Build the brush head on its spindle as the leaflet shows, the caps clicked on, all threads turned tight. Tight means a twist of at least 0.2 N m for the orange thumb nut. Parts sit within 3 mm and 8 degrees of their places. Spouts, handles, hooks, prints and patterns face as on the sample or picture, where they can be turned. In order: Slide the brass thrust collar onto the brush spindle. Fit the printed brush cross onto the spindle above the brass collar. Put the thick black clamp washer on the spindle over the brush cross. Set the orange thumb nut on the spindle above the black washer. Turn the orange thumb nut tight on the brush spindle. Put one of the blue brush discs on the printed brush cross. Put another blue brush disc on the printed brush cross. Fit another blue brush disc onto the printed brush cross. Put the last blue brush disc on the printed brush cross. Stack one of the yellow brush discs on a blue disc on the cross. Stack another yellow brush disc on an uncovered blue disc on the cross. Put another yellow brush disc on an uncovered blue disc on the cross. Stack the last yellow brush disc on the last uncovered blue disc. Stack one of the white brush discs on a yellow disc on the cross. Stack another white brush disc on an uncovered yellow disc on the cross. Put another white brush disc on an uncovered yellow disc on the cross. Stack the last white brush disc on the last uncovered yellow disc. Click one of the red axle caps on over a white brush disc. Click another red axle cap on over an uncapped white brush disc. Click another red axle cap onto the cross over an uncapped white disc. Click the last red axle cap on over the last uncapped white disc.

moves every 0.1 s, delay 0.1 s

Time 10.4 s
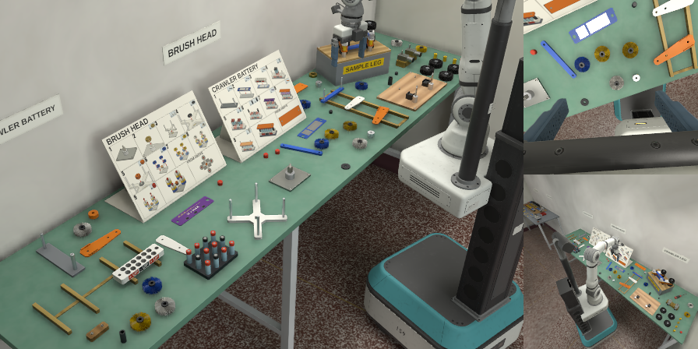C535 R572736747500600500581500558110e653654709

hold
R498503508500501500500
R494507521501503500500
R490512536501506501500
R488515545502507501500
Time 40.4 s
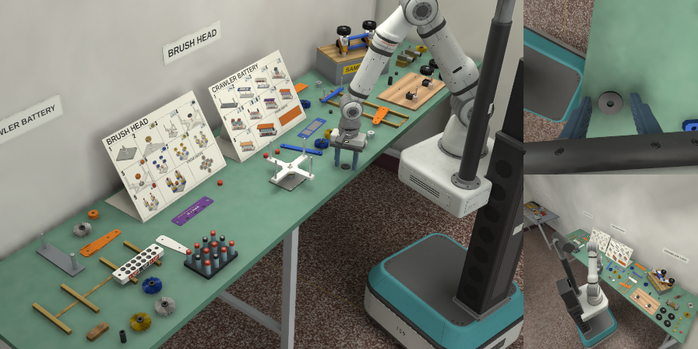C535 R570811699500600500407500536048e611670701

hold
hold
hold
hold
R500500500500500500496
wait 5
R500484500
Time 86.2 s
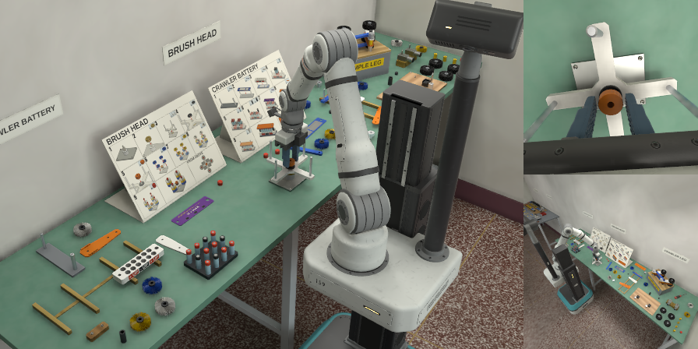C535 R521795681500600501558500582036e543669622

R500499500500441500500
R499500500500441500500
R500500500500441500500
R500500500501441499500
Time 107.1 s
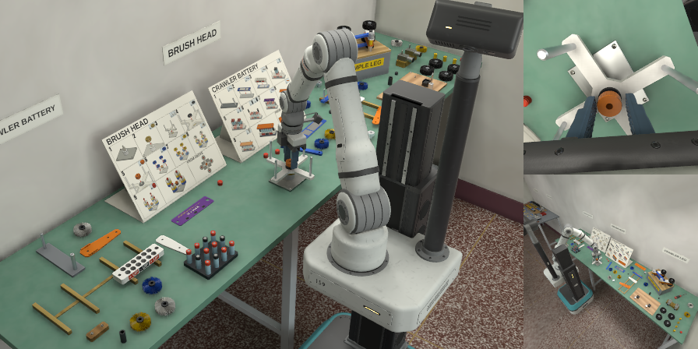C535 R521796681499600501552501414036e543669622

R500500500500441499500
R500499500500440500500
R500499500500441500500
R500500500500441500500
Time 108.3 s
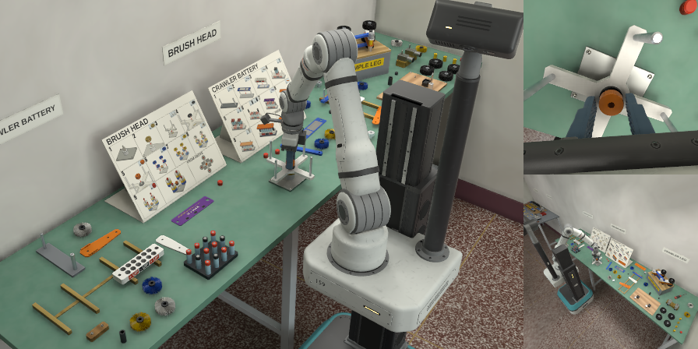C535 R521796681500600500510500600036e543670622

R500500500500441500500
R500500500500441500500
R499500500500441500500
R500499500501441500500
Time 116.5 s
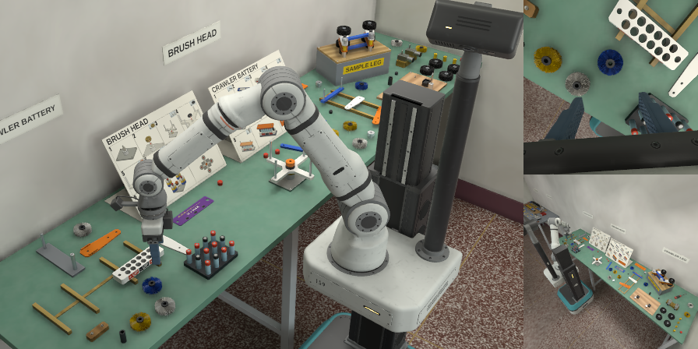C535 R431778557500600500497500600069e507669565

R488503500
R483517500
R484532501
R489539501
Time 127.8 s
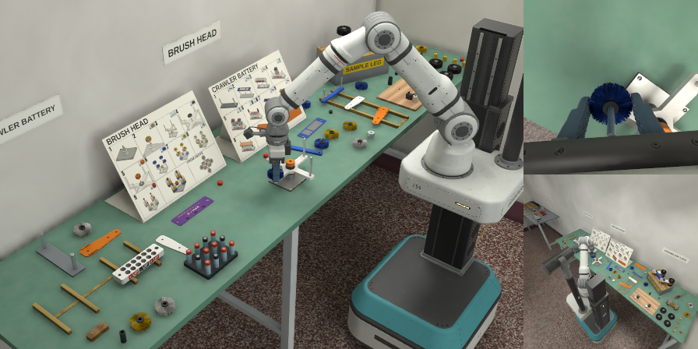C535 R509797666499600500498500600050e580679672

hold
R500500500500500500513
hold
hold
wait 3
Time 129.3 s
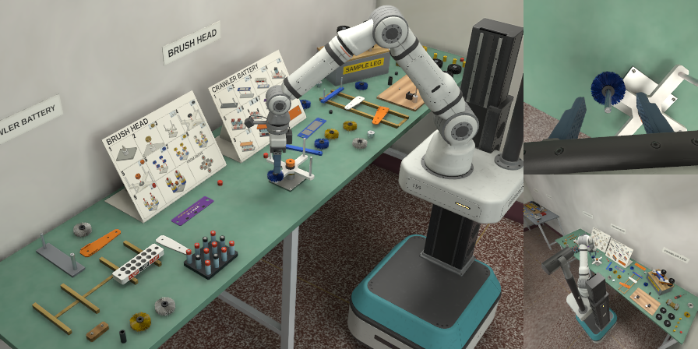C535 R510784668499600500498500600063e585675672

R517475526500508499500
R514488521500513499500
R509495514500517500500
R507498511500519500500
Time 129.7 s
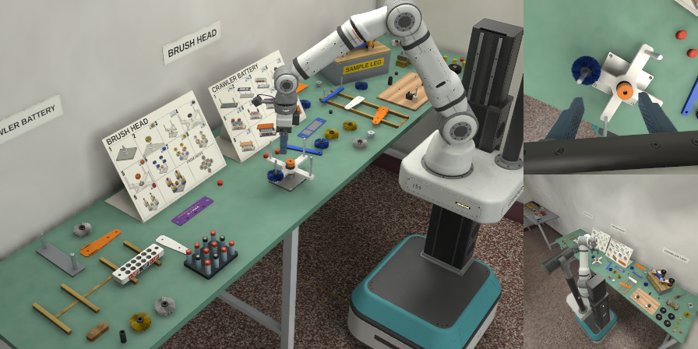C535 R516775677499600500512500599068e594668677

R507499512500520500500
R510499515500520500500
R512500519500520500500
R514499522500519500500
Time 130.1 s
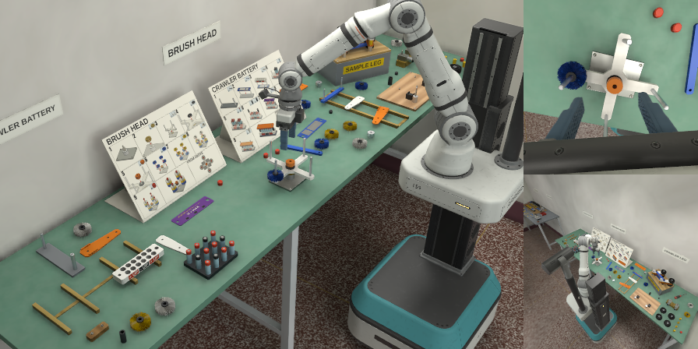C535 R520775682499600500539501592068e597666679

R516500525500519499500
R517500525500519499500
R517500526500520500500
R516500526500520500500
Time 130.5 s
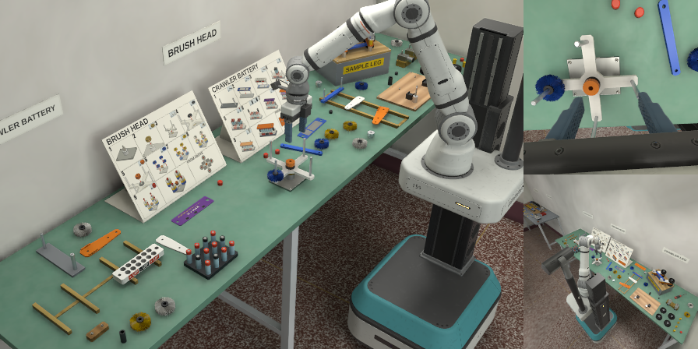C535 R526775692500600500562500578068e601664682

R516499526500520500500
R517500525500519499500
R516500525501519500500
R517500526501519500500
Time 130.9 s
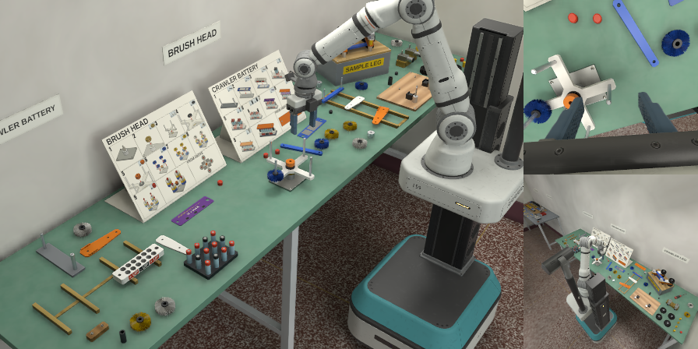C535 R533775702500600499582501558068e606663686

R516500526500520500500
R516500526500520500500
R516500525500520500500
R514500521500519500500
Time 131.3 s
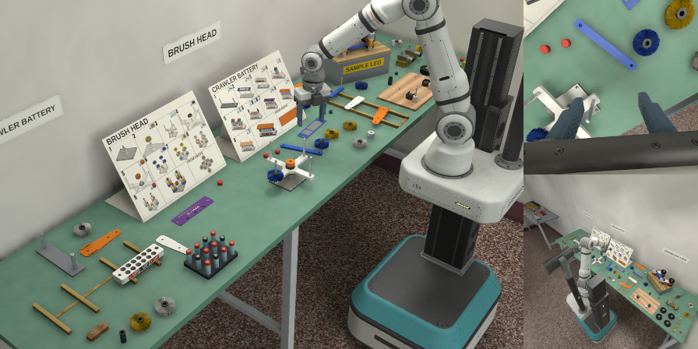C535 R540775713499600500595501533068e610661689

R511500517500519499500
R509501514500519499500
R508501512500520500500
R508502512500520500500
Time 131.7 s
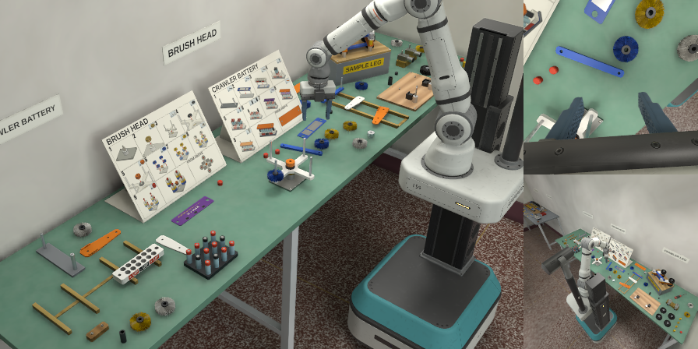C535 R545775720500600499600500506068e612661691

R508505513501519500500
R512516520501512500500
R516528526500505500500
R514540522
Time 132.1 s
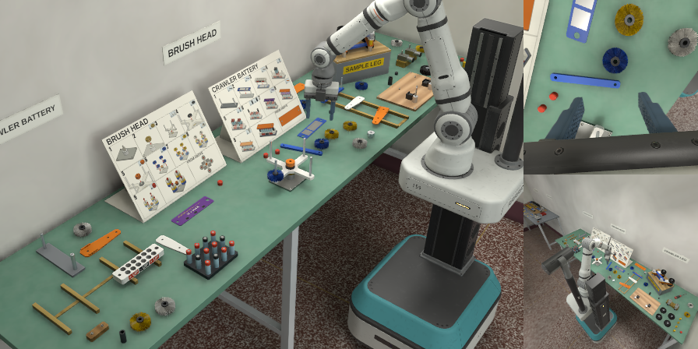C535 R549779726500600500599500484068e612661694

R508545513
R504542504
R501533501
R500519500
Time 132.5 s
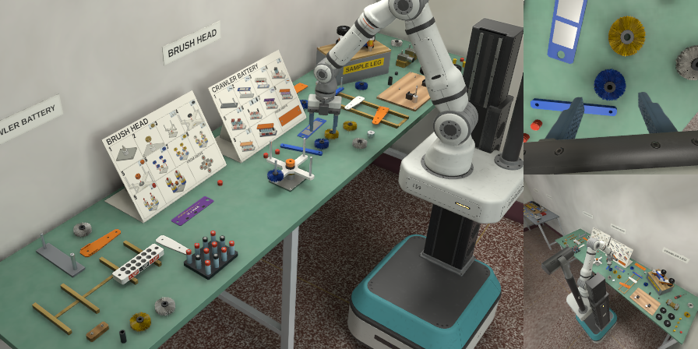C535 R552796731500600500599500483068e604666702

hold
hold
hold
hold
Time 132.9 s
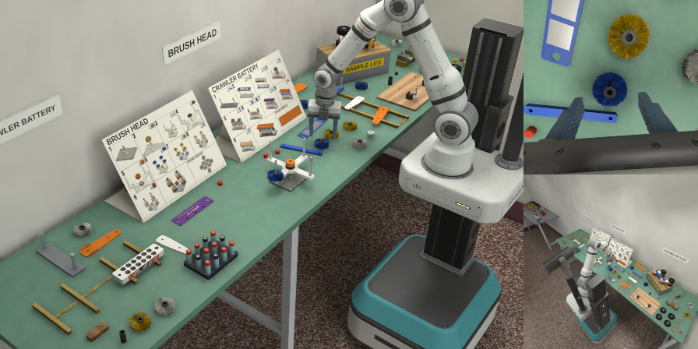C535 R552800731500600500599500484068e601668703

R500509501
R500517501
R499520501
R500517501
R500514501
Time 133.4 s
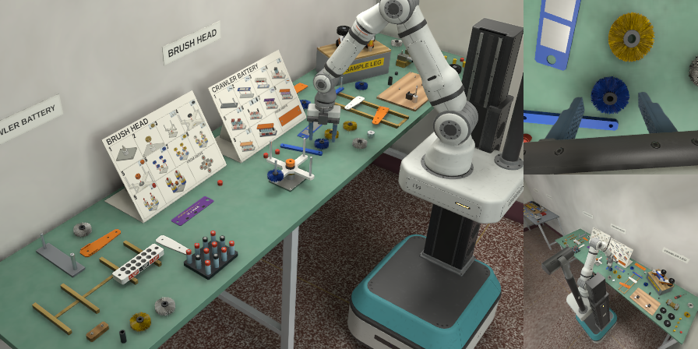C535 R552805732500600500599500484068e598671705

R500513500
hold
R500503499
hold
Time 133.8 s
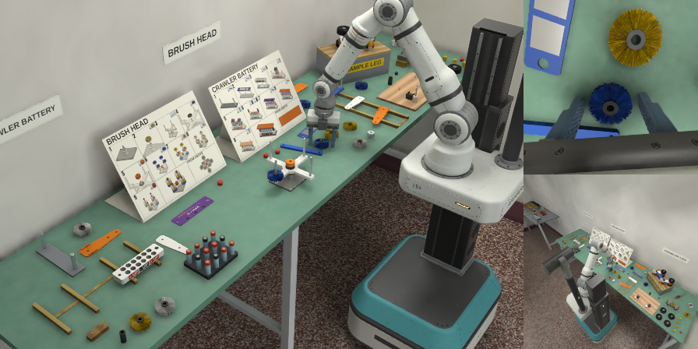C535 R552810732500600500599500484068e595674707

R500500500500500500479
hold
hold
hold
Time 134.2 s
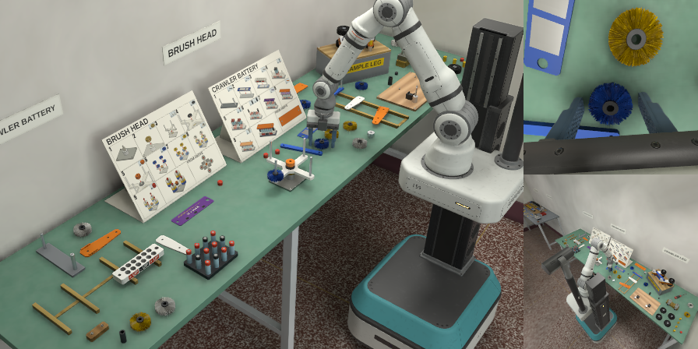C535 R552810732500600500599500484067e595674707

hold
hold
hold
R500500500500500499496
hold
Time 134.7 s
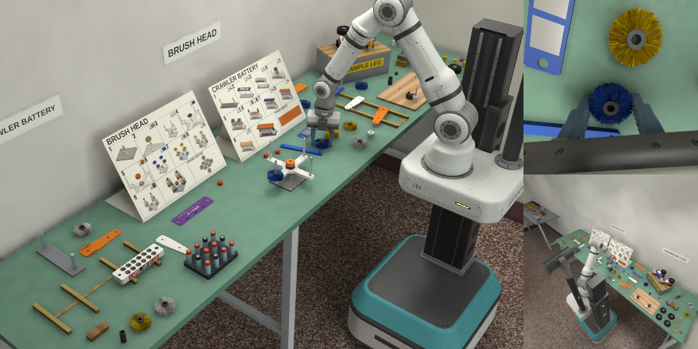C535 R552810732500600500599500484050e595674707

R500500500500500500500
hold
hold
hold
R500484500
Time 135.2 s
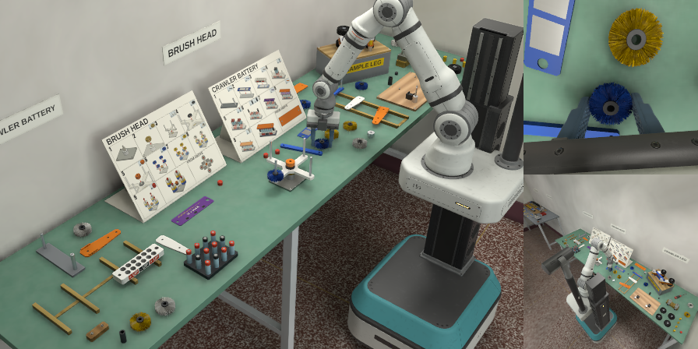C535 R552810732500600500599500484050e595674707

R500467500
R500452500
R500447499
R497445494
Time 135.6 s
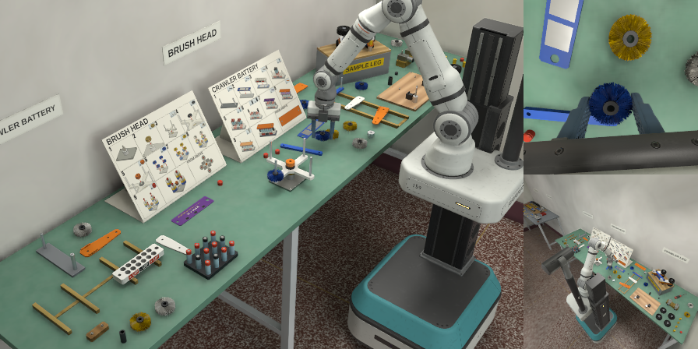C535 R552799732500600500599500484050e602668703

R494449487500499500500
R490461481500493500500
R488473477500487499500
R487483475500483499500
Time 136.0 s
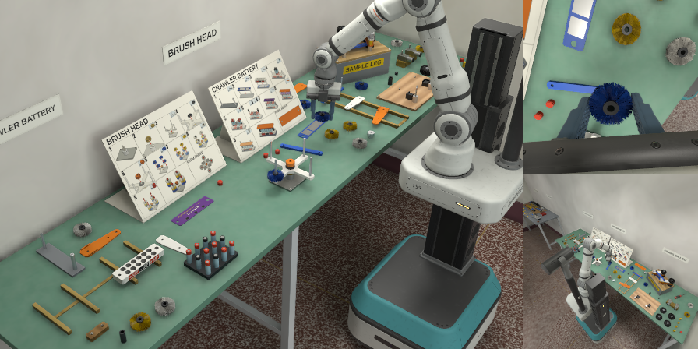C535 R550779727500600500599500487050e613661695

R486489473500481500500
R484494469499481500500
R482496466499481500500
R482497465500481500500
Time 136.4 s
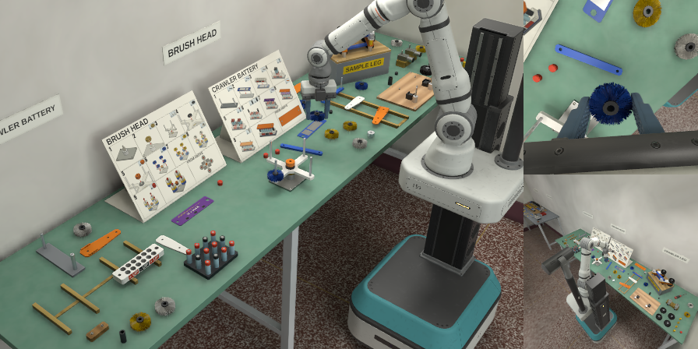C535 R544773716500600500599500513050e613660690

R483497466500481501500
R485498471499481500500
R488502477499483500500
R491512483500490500500
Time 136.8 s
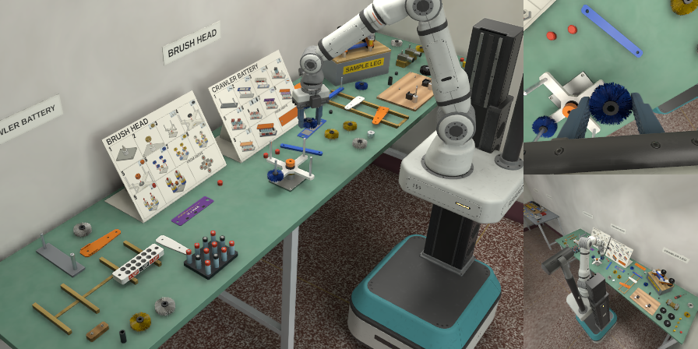C535 R537772703500600500592500539050e610661685

R494519487
R497515493
R499506498
R500500500
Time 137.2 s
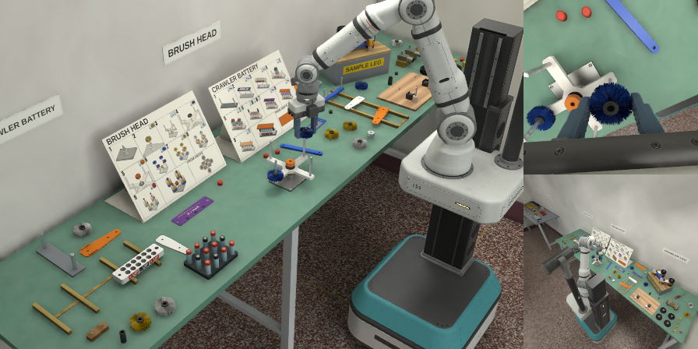C535 R534778697501600500588499547050e605663684

hold
hold
hold
R500504500
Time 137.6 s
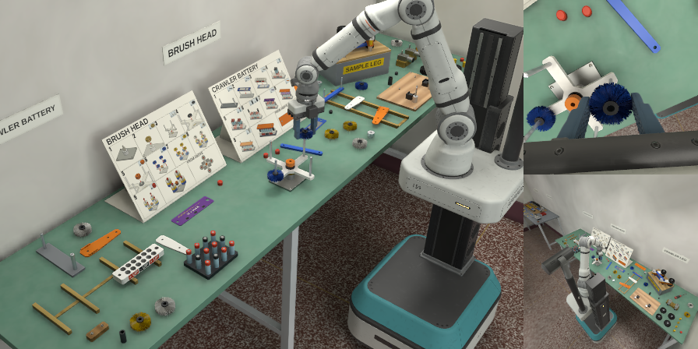C535 R534778697500600500588500547050e605663684

R500508500
R500510500
R500507500
R500505500
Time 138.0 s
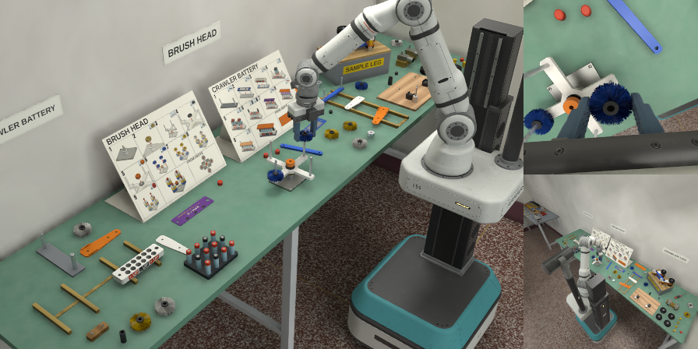C535 R534781697500600500588500547050e604663684

hold
R500500500
hold
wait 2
R500512500
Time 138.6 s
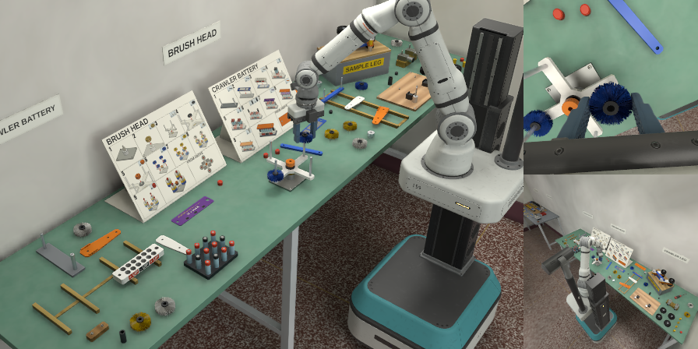C535 R534782697500600500588500547050e603664685

R500524500
R500532500
R501531500
R501526500
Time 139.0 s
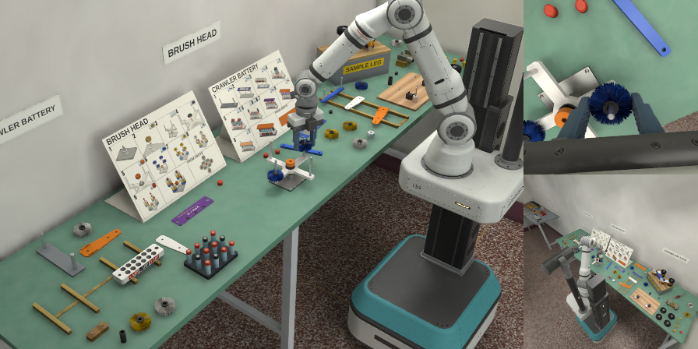C535 R534791697500600500588500547050e598666686

R500519499
R500511499
hold
hold
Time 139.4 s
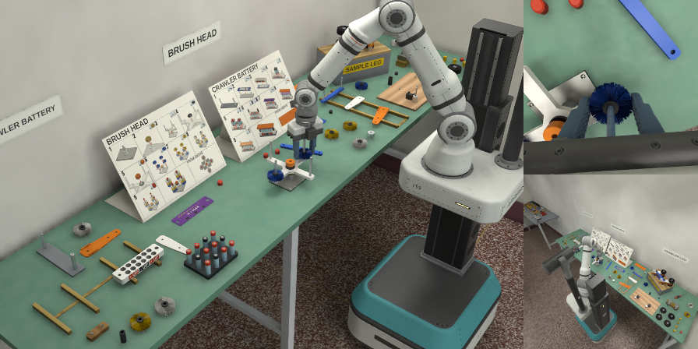C535 R534798697500600500588500547050e593670686

R500500500499500500513
hold
hold
hold
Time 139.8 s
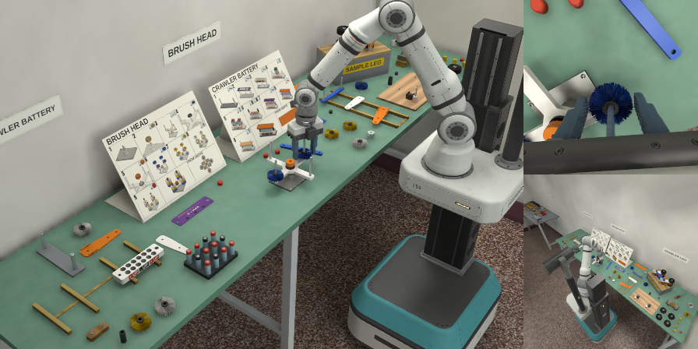C535 R534798697500600500588500547062e593670687

R500497500
R500483500
R500467501
R501454508
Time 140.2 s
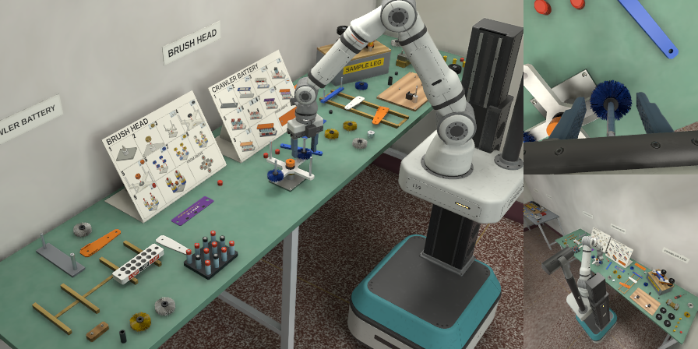C535 R534794697500600500588500547063e594669686

R501451518500499500505
R501457532500498500500
R502468544500497500500
R503481553500495499500
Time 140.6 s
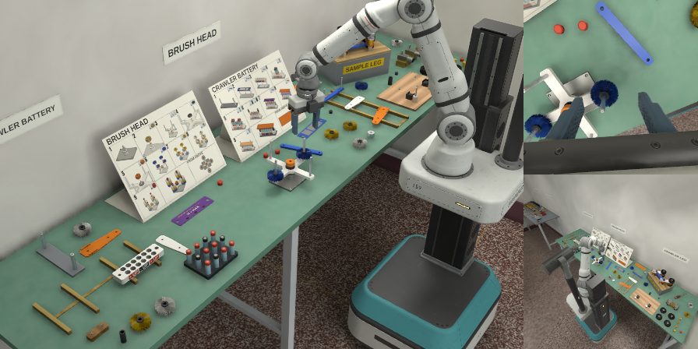C535 R534776706500600499588501548068e606663687

R503489557501493500500
R503494558501493500500
R503494558500495500500
R503494558500495500500
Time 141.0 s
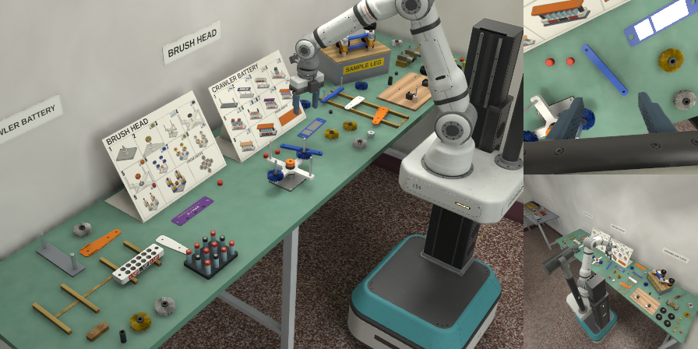C535 R536771729500600500583500556068e607663695

R503494559501495500500
R503494558501495500500
R503494558501495500500
R503495558500495500500
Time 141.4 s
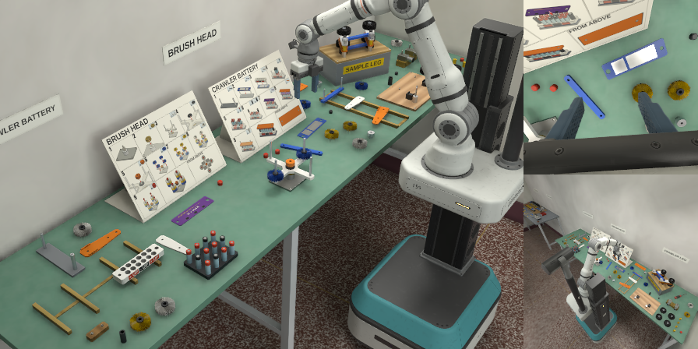C535 R537768753500600499579501561068e605667705

R503495558500495500500
R503494558501495500500
R503494558501494500500
R503496558501493500500
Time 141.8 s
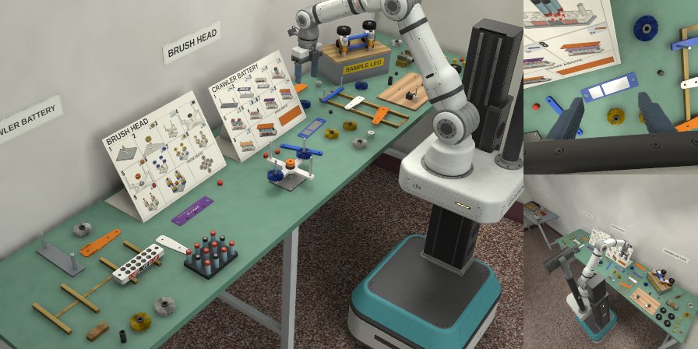C535 R539766777500600500574501567068e603673717

R502502557500493500500
R502515550501495500500
R502529540
R501541525
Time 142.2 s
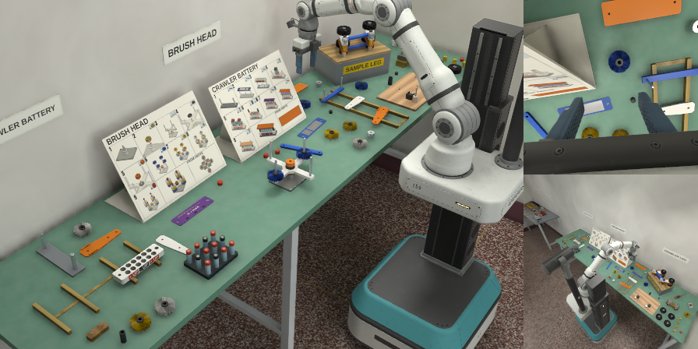C535 R540769799500600500568500573068e599684731

R500547512
R500549503500500500500
R500547500
R500541500
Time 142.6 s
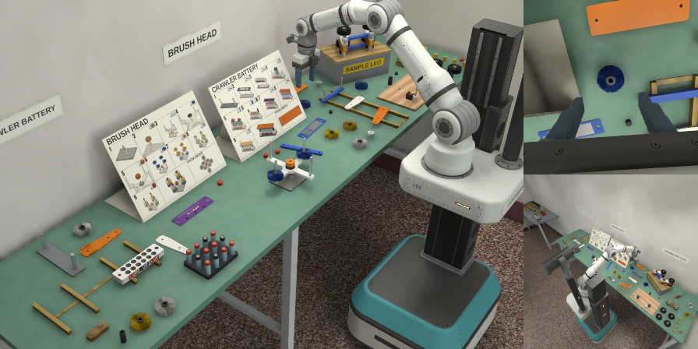C535 R540788804500600499568500573068e596693738

R500533500
R500519500
R500507500
hold
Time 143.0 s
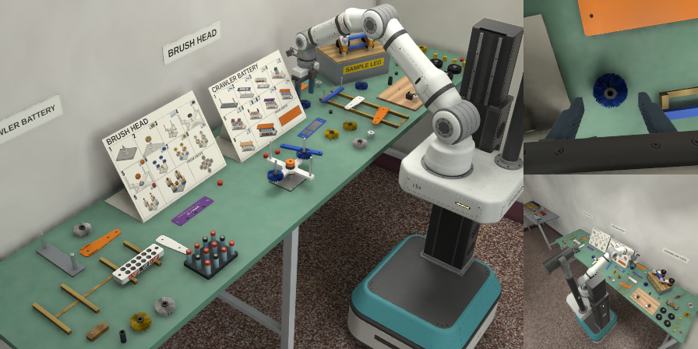C535 R540799804500600500568500573068e593699741

hold
R500509500
R499517500
R499521500
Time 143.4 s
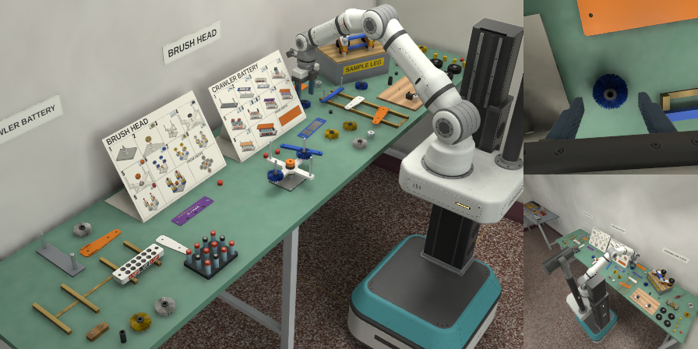C535 R540801804500600500568500573068e593699741

R499516500
R500514499
R500512500
R500508500
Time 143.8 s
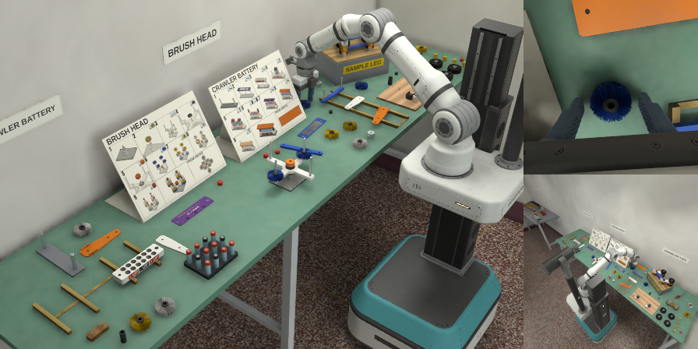C535 R540808804500600500568500573068e592703743

hold
hold
R500500500500500500479
hold
hold
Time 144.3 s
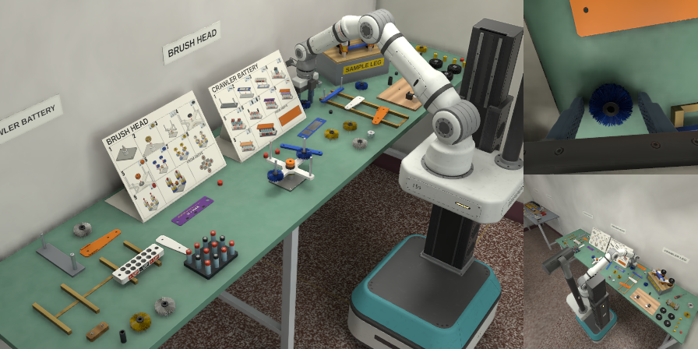C535 R540810804500600500568500573068e591704744

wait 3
R500500500500500500495
hold
hold
R500483500
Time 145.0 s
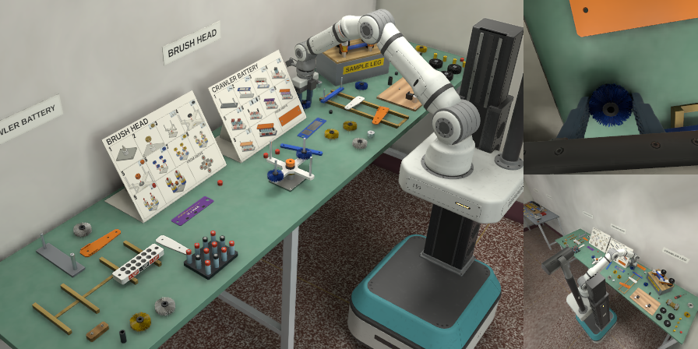C535 R540810804500600500568500573051e591704744

R500464500
R500448500
R500444499
R500441499
